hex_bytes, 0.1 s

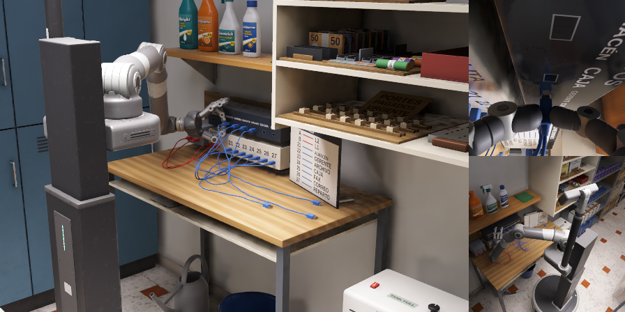R -37 576 2509, 99 -4 -11, -4 -100 2, 6, tips 0 -17 157, 30 94 176, 0 13 159, -30 95 177. Camera 1544, 0 27 96, 100 0 0

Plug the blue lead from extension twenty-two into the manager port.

81B7FF81C8007FF800FFF800800800800800800800800800800800800
